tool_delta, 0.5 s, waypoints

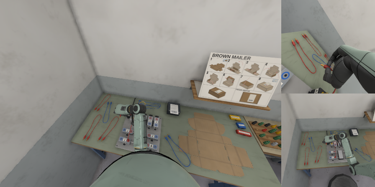R -170 737 468, -18 92 34, -95 -25 17, 0, tips 23 43 129, 25 66 132, 8 55 75, -14 52 67. Base. Head 7 46. Camera 893, 0 72 70, 100 0 0

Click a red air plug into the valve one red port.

R446424497483472442500t503526484i505476482m500500500r500500500 B500500500
